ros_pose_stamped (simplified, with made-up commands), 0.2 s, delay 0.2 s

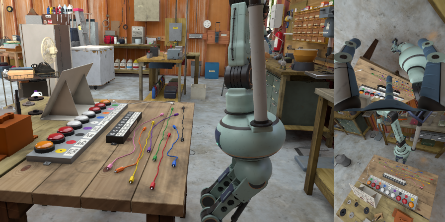R -182 -404 358, -2 1 -100, -9 100 1, 137, tips 0 -77 147, 66 38 147, -66 38 147. Base. Camera 178 1380 464, 10 -96 -27, -99 -10 1
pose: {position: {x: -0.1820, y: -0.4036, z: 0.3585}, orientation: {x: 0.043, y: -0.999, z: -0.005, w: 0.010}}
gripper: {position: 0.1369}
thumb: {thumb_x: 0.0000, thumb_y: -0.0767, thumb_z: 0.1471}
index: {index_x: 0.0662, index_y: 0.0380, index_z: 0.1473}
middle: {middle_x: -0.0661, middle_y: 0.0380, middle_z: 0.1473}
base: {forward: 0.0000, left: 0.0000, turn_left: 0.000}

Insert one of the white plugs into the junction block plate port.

pose: {position: {x: -0.1204, y: -0.4010, z: 0.3395}, orientation: {x: 0.282, y: -0.957, z: -0.032, w: 0.059}}
gripper: {position: 0.1069}
thumb: {thumb_x: 0.0000, thumb_y: -0.0640, thumb_z: 0.1469}
index: {index_x: 0.0508, index_y: 0.0291, index_z: 0.1470}
middle: {middle_x: -0.0512, middle_y: 0.0296, middle_z: 0.1471}
base: {forward: 0.0000, left: 0.0002, turn_left: 0.000}
